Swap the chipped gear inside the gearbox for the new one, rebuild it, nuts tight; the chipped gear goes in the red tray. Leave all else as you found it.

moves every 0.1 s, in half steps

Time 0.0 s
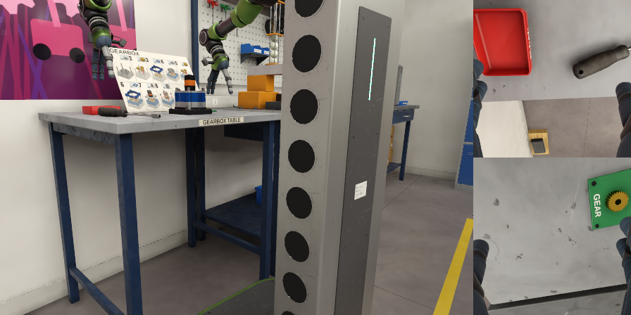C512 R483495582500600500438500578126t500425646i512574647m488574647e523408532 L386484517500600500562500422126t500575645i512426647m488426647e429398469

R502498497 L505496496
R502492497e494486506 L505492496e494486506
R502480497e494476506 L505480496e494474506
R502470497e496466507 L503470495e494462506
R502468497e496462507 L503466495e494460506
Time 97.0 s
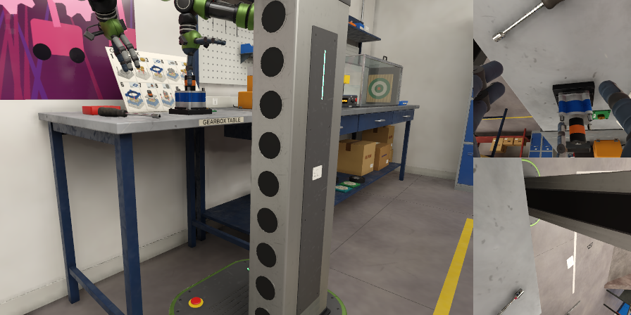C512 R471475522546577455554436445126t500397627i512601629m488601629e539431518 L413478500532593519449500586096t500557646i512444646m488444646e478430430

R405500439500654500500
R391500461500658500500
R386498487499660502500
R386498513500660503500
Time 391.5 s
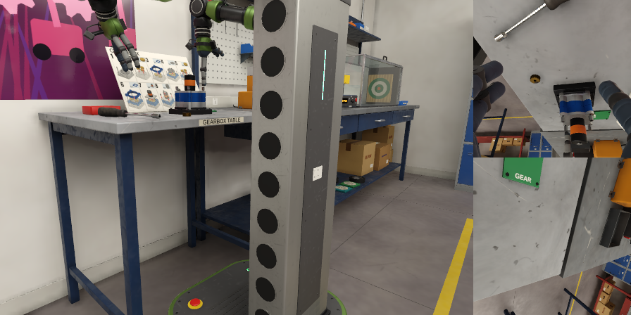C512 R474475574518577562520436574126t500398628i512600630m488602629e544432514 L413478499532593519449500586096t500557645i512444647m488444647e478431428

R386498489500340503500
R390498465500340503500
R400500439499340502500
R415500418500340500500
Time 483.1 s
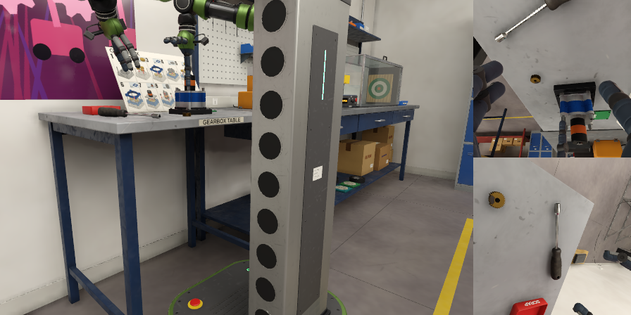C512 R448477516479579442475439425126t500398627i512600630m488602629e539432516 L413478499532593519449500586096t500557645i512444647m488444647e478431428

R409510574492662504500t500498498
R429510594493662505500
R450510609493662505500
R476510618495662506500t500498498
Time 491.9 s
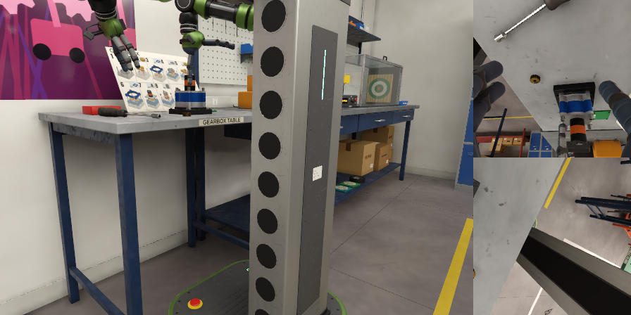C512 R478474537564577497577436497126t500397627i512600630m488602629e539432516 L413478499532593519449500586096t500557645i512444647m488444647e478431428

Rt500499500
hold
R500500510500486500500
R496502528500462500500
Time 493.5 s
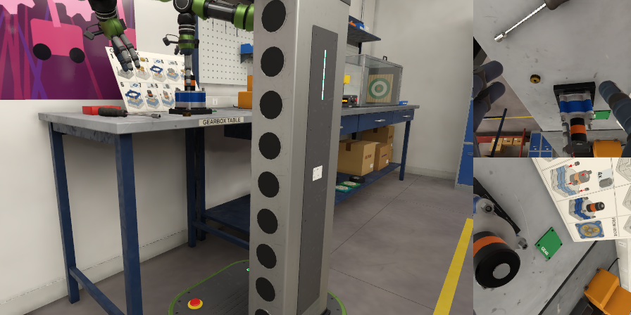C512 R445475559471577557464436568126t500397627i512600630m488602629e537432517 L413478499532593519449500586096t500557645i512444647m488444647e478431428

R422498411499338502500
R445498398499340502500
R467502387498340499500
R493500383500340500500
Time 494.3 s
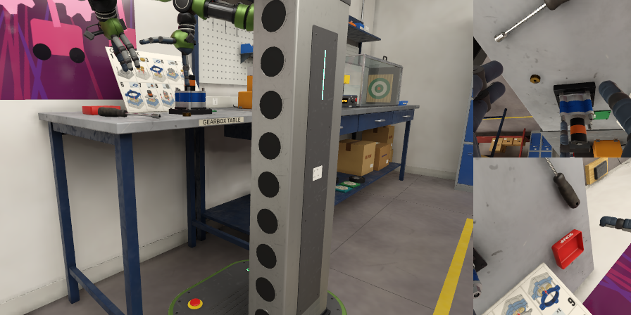C512 R438475523451577459441436450126t500397627i512600630m488602629e538432517 L413478499532593519449500586096t500557645i512444647m488444647e478431428

R605498440498338499500
R617500465500338500500
R619500491500340500500
R619500517500340500500
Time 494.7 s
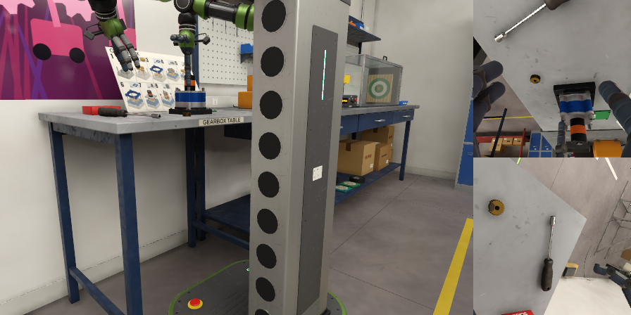C512 R456475515502577436502436423126t500397627i512600630m488602629e539432516 L413478499532593519449500586096t500557645i512444647m488444647e478431428

R611500544500340500500
R599500565500340500500
R572506567501366498500
R541518548501414498500
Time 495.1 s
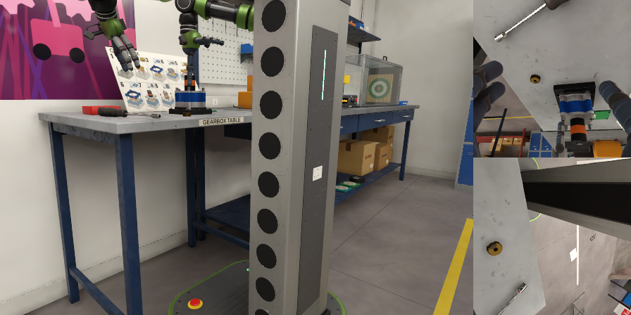C512 R473475524550577460560436453126t500397627i512600630m488602629e539432516 L413478499532593519449500586096t500557645i512444647m488444647e478431428

R507522508501486498500
R473518463500562500500
R443516437498616499500t500499498
R415514433495648496500
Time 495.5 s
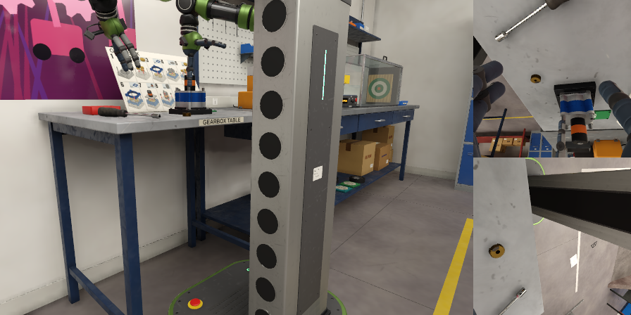C512 R471477521543579456556439444126t500398628i512600630m488602629e540432516 L414478499532593519449500586096t500557645i512444647m488444647e478431428

R396512451494658495500t500499498
R386510474491662495500
R383510500490662497500t500498497
R385512524490662500500t500497497
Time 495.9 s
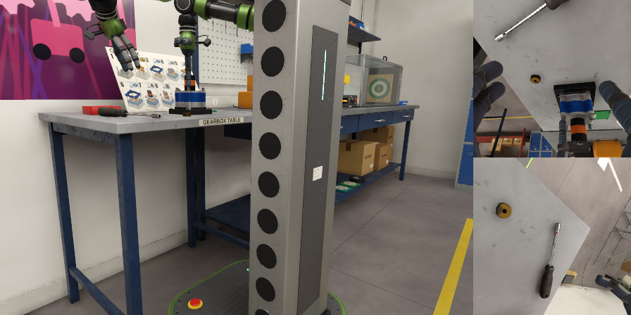C512 R453477515492579440492439421126t500399629i512600630m488602629e539432516 L414478499532593519449500586096t500557645i512444647m488444647e478431428

R395510547490660503500t500496496
R408510568491660505500t500495495
R427510590492660507500t500495495
R449510607491662508500t500495495
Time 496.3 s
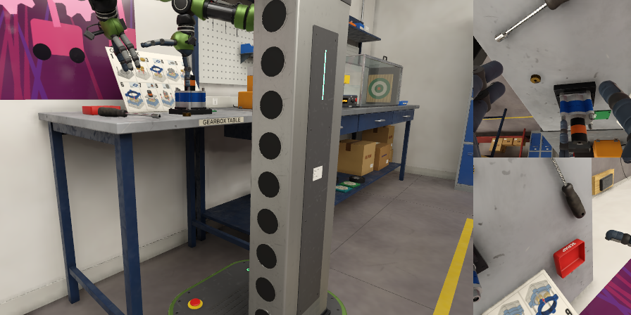C512 R436477525448579468434439456126t500399628i512600630m488602629e537432517 L414478499532593519449500586096t500557645i512444647m488444647e478431428

R473512616494662508500
R500510620497662510500t500495495
R528510616500662510500t500495495
R554510609501662511500t500495495
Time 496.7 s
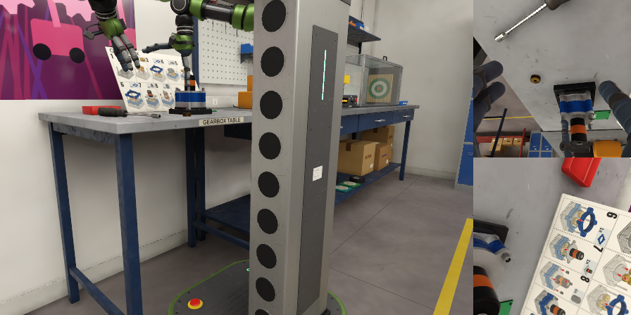C512 R433477545442579521425439524126t500398627i512600630m488602629e535432517 L413478499532593519449500586096t500557645i512444647m488444647e478431428

R575510595503662510500t500495495
R596512575504662508500
R609510552506662505500
R620510526508664503500
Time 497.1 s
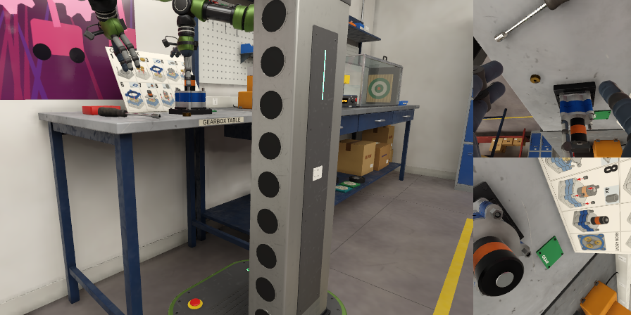C512 R447477560479579558472439574126t500397626i512600630m488602629e536432517 L413478499532593519449500586096t500557645i512444647m488444647e478431428

R622510500509664502500
R621510473509664502500
R610510447510664500500
R596510423510664497500
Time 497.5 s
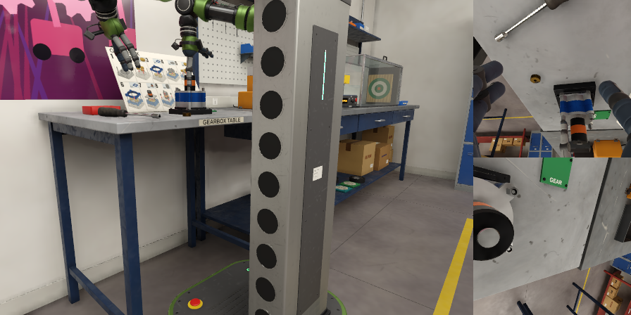C512 R467477558532579552540439568126t500397627i512600630m488602629e538432517 L414478499532593519449500586096t500557645i512444647m488444647e478431428

R577510405507664495500
R554510392505664494500
R530502404505638491500
R513488434505590491500
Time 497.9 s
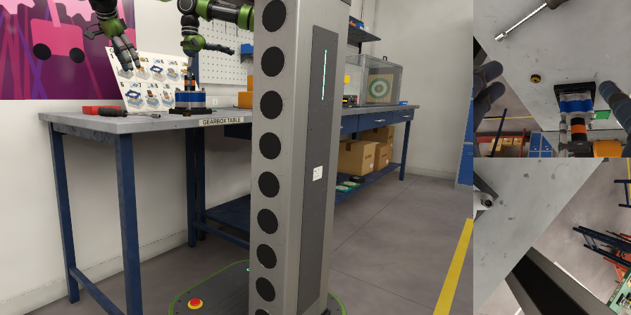C512 R478477541561579508578439513126t500398627i512600630m488602629e540432516 L414478499532593519449500586096t500557645i512444647m488444647e478431428

R505482468
Rt500495495
R501490496t500498498
Rt500499500
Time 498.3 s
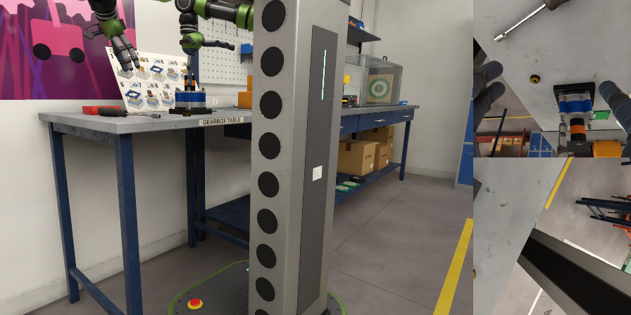C512 R478475537564577498577436497126t500396626i512600630m488602629e539433516 L413478499532593519449500586096t500557645i512444647m488444647e478431428

Rt500501500
Rt500501501
R501500506500492500500
R499500537500450500500
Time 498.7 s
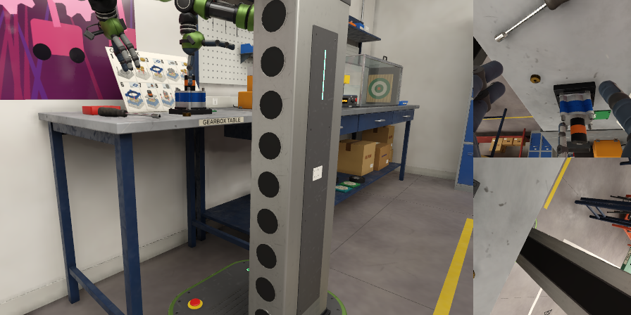C512 R478475537564576498576436498126t500397627i512600630m488602629e539432516 L413478499532593519449500586096t500557645i512444647m488444647e478431428

R488500570500402500500
R471500595500364500500
R449500597500348500500
R426500587500342500500
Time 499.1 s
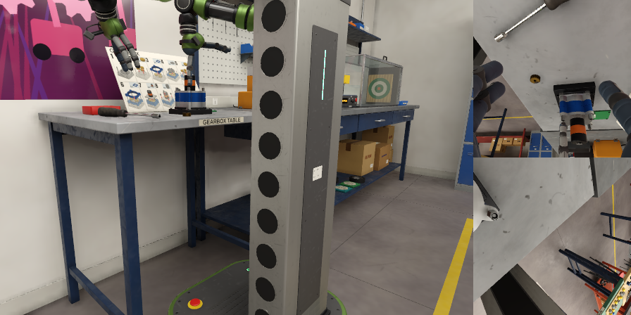C512 R474475551554576536563435543126t500397627i512600630m488602629e538432516 L413478499532593519449500586096t500557645i512444647m488444647e478431428

R407498567502340501500
R396500545500340503500
R387500521499340502500
R385500494500340500500
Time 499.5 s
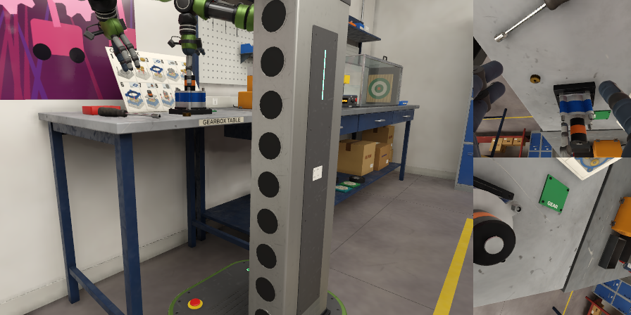C512 R457475561506577564506436576126t500397627i512600630m488602629e538432517 L413478499532593519449500586096t500557645i512444647m488444647e478431428

R386500467500338500500
R396498441502338501500
R412500421499338502500
R433498404499340502500
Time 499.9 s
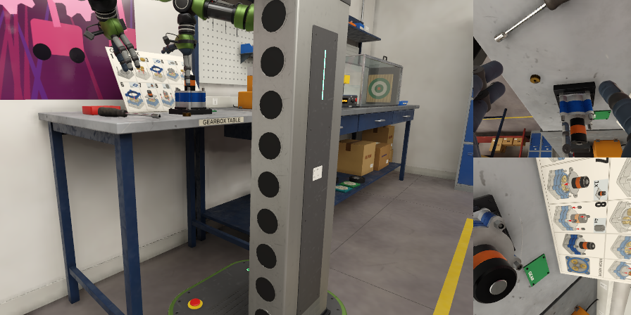C512 R438475554453577544444436552126t500397627i512600630m488602629e537432517 L413478499532593519449500586096t500557645i512444647m488444647e478431428

R457498393499340502500
R482500384500340500500
R506500383500340500500
R532500385500340500500
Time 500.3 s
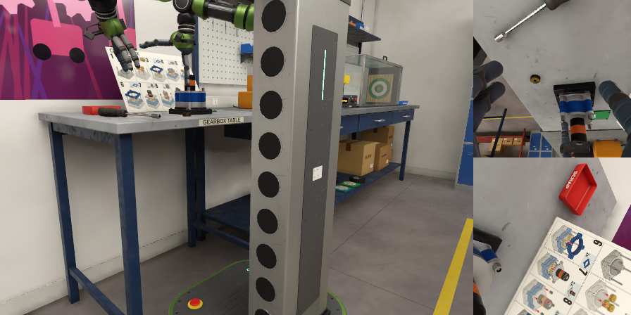C512 R432475535436577491424436489126t500397627i512600630m488602629e537432517 L413478499532593519449500586096t500557645i512444647m488444647e478431428

R557500395500340500500
R582500409500338500500
R598500430498338499500
R611498452498338499500
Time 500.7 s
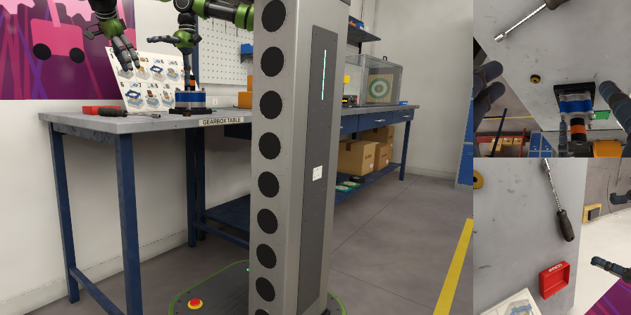C512 R444475518467577445461436434126t500397627i512600630m488602629e538432516 L413478499532593519449500586096t500557645i512444647m488444647e478431428

R617498477498340499500
R619500504500340500500
R615500529500340500500
R605500554500340500500
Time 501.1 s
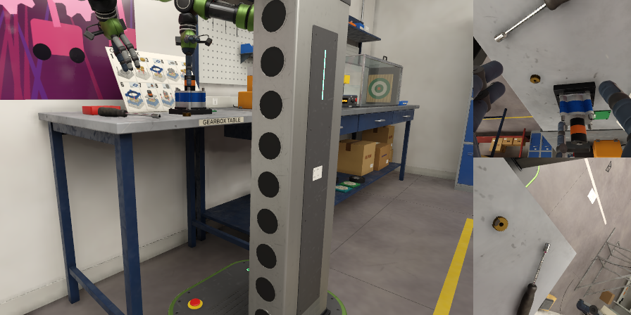C512 R464475516523577440528436428126t500397627i512600630m488602629e539432516 L413478499532593519449500586096t500557645i512444647m488444647e478431428

R587502571501348498500
R557512560501388498500
R527522531501446498500
R490522484500526500500
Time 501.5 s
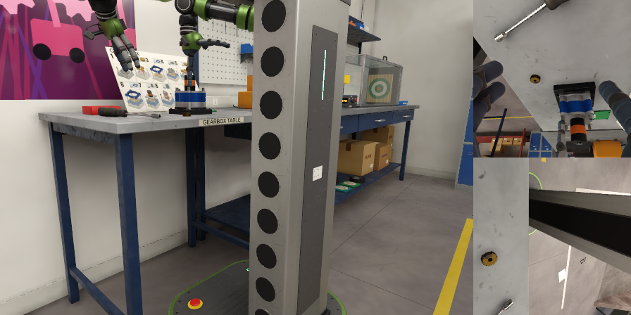C512 R475476526555577468566436462126t500397627i512600630m488602629e539432516 L413478499532593519449500586096t500557645i512444647m488444647e478431428

R458518447500592500500
R429514432497636498500
R406512441494654495500
R390512462492660497500t500499499
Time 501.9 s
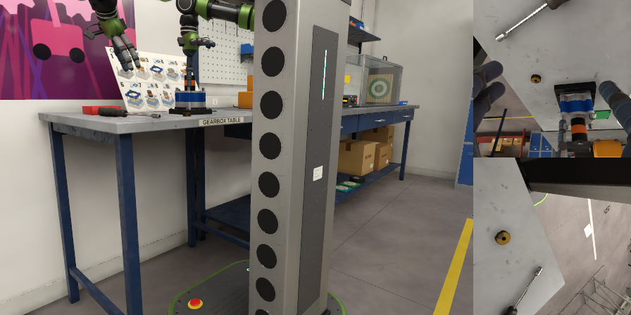C512 R466477517526579445535439429126t500397627i512600630m488602629e540432516 L414478499532593519449500586096t500557645i512444647m488444647e478431428

R383512487492662497500
R383512513491662498500t500498498
R388510539490662500500
R401510565490662503500
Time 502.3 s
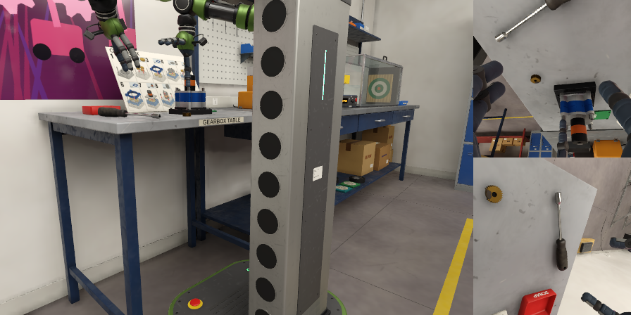C512 R445477517473579445467439428126t500397627i512600630m488602629e538432516 L414478499532593519449500586096t500557645i512444647m488444647e478431428

R419508587491662505500
R441510604492662507500
R465510615494662508500
R492510621497662508500
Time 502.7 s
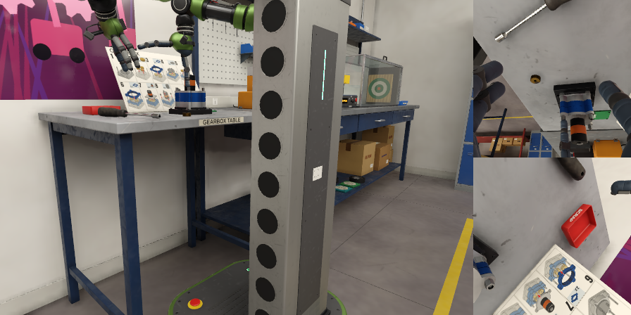C512 R433477532440579487424438481126t500396626i512600630m488602629e536432517 L413478499532593519449500586096t500557645i512444647m488444647e478431428

R519510619498662509500t500500499
R543512613499662507500
R568510602501662508500
R584510587504662508500t500498498
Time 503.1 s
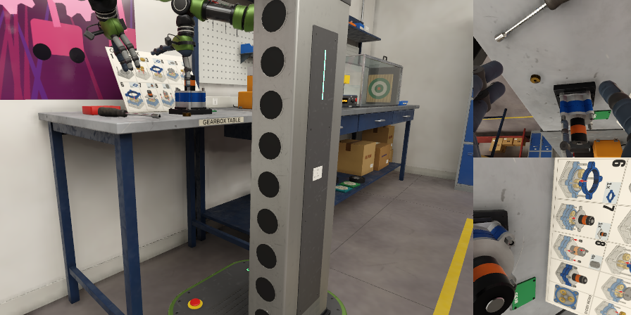C512 R437477552452579538437439548126t500399628i512600630m488602629e536432517 L414478499532593519449500586096t500557645i512444647m488444647e478431428

R601510566507662508500t500497497
R612508542509662505500
R620510515508662503500t500497497
R620510490509662502500
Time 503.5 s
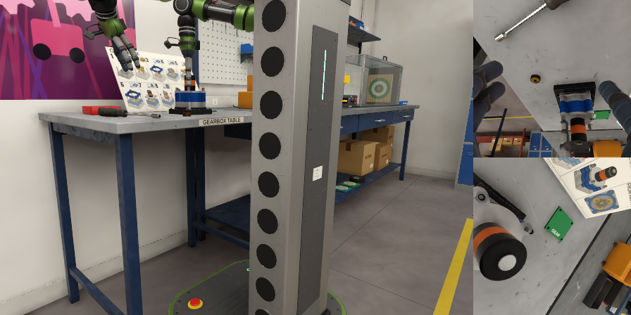C512 R455477561500579561498439579126t500398628i512600630m488602629e537432517 L413478499532593519449500586096t500557645i512444647m488444647e478431428

R616510462510664500500
R605510438510664497500t500497497
R588510417508664496500
R568510401507664495500t500496496
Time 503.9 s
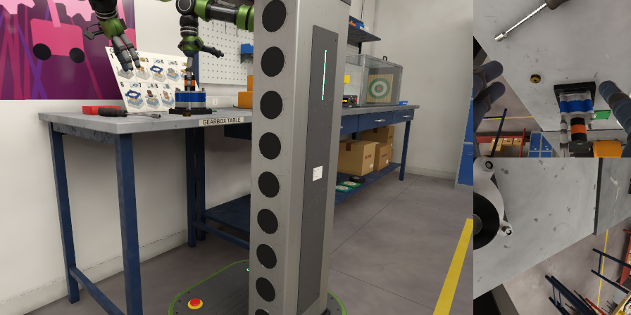C512 R473477552548579539560439551126t500398628i512600630m488602629e539432516 L414478499532593519449500586096t500557645i512444647m488444647e478431428

R544508395505656494500
R523494419505614491500
R510484452503566492500
R503482480t500496496
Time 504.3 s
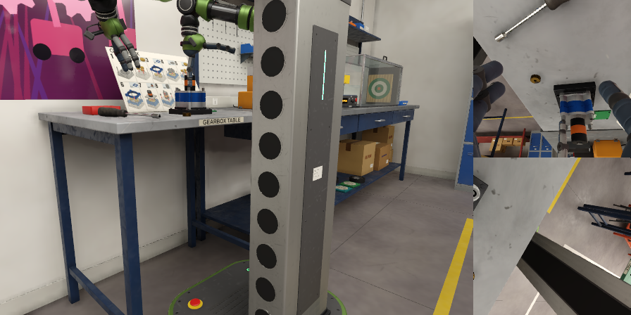C512 R478477538563578500578437500126t500398627i512600630m488602629e540433516 L413478499532593519449500586096t500557645i512444647m488444647e478431428

R503486492t500497497
Rt500499499
hold
hold
